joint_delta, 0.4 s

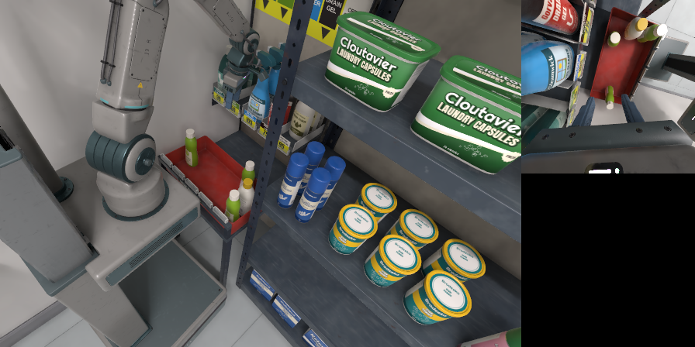R joints -18 22 -14 113 15 48 -112, 502 71 431, -3 10 -99, -96 -29 0, 49. Torso joints 598. Base. Camera -127 -469 1000, 58 34 -75, 63 -77 14

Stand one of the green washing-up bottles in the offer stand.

R410580526559566347628500 B500500500
